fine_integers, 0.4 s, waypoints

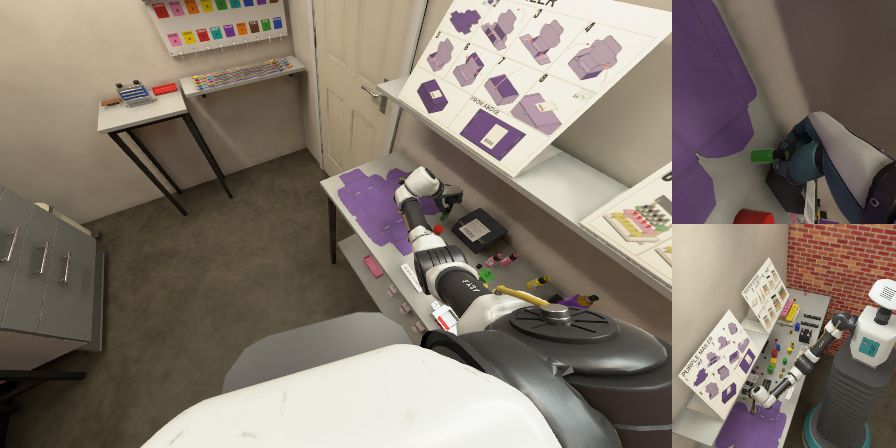R 465 -546 60, -39 -33 -86, 44 -89 13, 6, tips 15 33 124, 15 63 125, 7 45 63, -10 42 56, -22 42 51. Base. Head -14 55. Camera 62 -22 711, 55 -14 -82, -24 -97 0
46465,-54647,5993,27499,5960,-6851,580,1460,3308,12425,1529,6262,12517,695,4514,6253,-1003,4222,5609,-2190,4182,5058,0,0,0,-2450,9611

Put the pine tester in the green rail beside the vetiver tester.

46391,-54646,5859,27512,5963,-6870,1627,1438,2355,12438,1524,7050,12540,695,4514,6453,-1003,4122,5809,-2134,4134,5082,-7,-4,1,-2447,9611
